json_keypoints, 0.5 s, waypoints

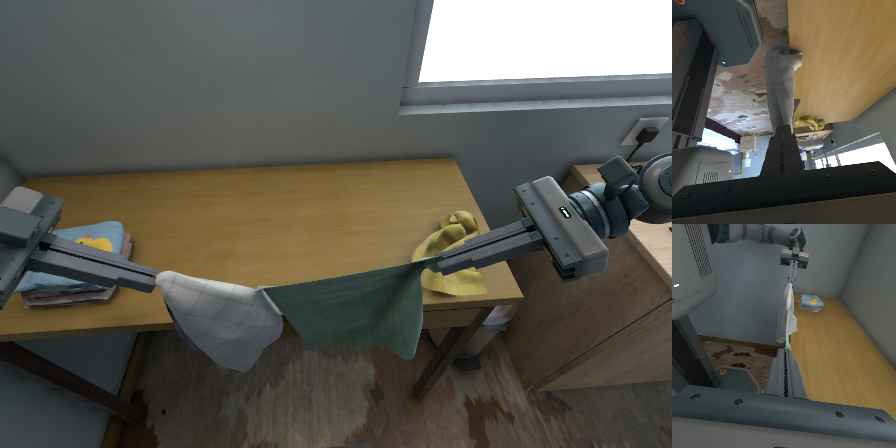R 379 -182 1036, 0 88 -47, 100 0 0, 2. L 381 225 1042, -1 -79 -61, 100 -1 -1, 2. Base. Head -5 49. Camera 131 -6 1419, 66 -5 -75, -8 -100 0
{"right": {"points": [379.1, -287.8, 1093.0, 368.3, -182.2, 1036.1, 390.1, -182.2, 1036.1]}, "left": {"points": [382.4, 319.7, 1115.8, 392.1, 224.7, 1042.4, 370.0, 224.9, 1042.5]}, "base": [0.0, 0.0, 0.000], "head": [-0.081, 0.851]}

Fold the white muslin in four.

{"right": {"points": [400.7, -279.2, 1019.6, 391.7, -179.4, 952.8, 411.7, -179.5, 952.9]}, "left": {"points": [403.7, 322.5, 1031.8, 412.9, 228.3, 957.3, 392.9, 228.3, 957.5]}, "base": [-0.1, 0.0, 0.000], "head": [-0.082, 0.851]}
